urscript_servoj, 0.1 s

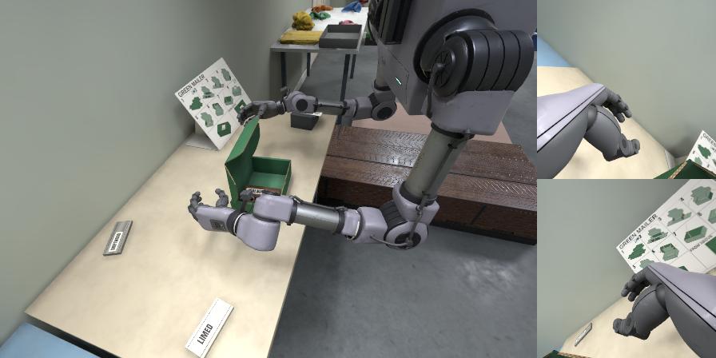R joints -15 10 117 29 -23 64, 502 -243 189, 63 74 -21, 76 -65 0, 41, tips 15 19 124, 23 74 126, 5 75 125, -13 75 121, -34 75 109. L joints 2 8 106 59 -41 34, 565 155 190, 33 -92 -21, -94 -33 0, 40, tips 15 -19 124, 23 -74 125, 5 -75 125, -13 -75 121, -34 -75 110. Torso joints 494. Base. Camera 335 651 714, 8 -72 -68, -100 -4 -7
servoj([-0.2639, 0.1774, 2.0463, 0.5008, -0.3942, 1.1188]) # right
rq_move(147) # right
set_thumb([0.015, 0.019, 0.124]) # right
set_index([0.023, 0.074, 0.126]) # right
set_middle([0.005, 0.075, 0.125]) # right
set_ring([-0.013, 0.075, 0.121]) # right
set_little([-0.034, 0.075, 0.109]) # right
servoj([0.0367, 0.1414, 1.8449, 1.0286, -0.7107, 0.6011]) # left
rq_move(149) # left
set_thumb([0.015, -0.019, 0.124]) # left
set_index([0.023, -0.074, 0.125]) # left
set_middle([0.005, -0.075, 0.125]) # left
set_ring([-0.013, -0.075, 0.121]) # left
set_little([-0.034, -0.075, 0.110]) # left
set_torso([0.494])
set_base([0.000, 0.000, 0.0000])

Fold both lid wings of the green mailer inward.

servoj([-0.2837, 0.1432, 2.0658, 0.4540, -0.3961, 1.1315]) # right
servoj([0.0047, 0.1282, 1.8795, 1.0017, -0.7064, 0.6148]) # left
set_index([0.023, -0.073, 0.125]) # left
set_middle([0.005, -0.074, 0.125]) # left
set_little([-0.034, -0.076, 0.110]) # left
